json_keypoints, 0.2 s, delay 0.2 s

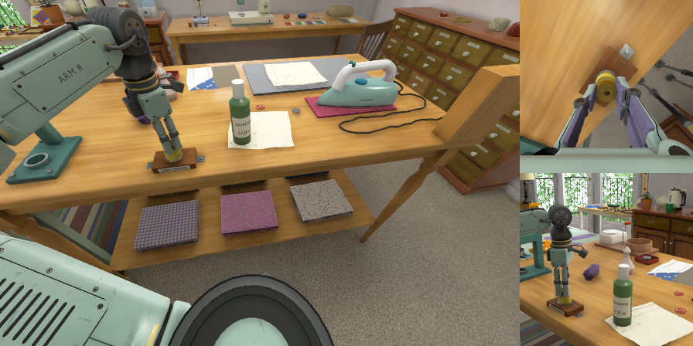R 676 193 75, 1 -1 -100, -76 -65 0, 31. Base. Camera 235 -8 415, 67 -7 -74, -10 -100 0
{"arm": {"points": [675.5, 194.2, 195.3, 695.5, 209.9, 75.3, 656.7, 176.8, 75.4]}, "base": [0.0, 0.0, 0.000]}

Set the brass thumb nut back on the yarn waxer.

{"arm": {"points": [676.0, 192.6, 191.4, 684.0, 198.9, 71.5, 667.0, 188.2, 71.4]}, "base": [0.2, 0.1, 0.000]}
